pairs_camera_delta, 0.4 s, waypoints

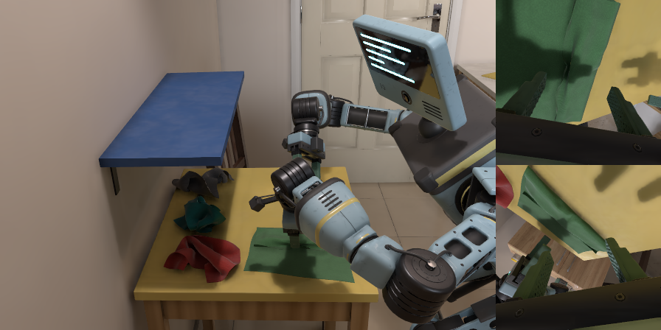R 156 43 1281, -3 95 -32, 68 25 69, 69. L 116 147 1150, 11 57 82, 13 -82 55, 80. Base. Camera 715, -5 -90 -44

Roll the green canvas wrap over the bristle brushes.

R: position x=+3 y=-17 z=+22 rotation rx=-3.9 ry=-14.8 rz=+6.4 grip=-3 | L: position x=+1 y=+3 z=+20 rotation rx=-12.1 ry=-0.7 rz=+1.5 grip=+4
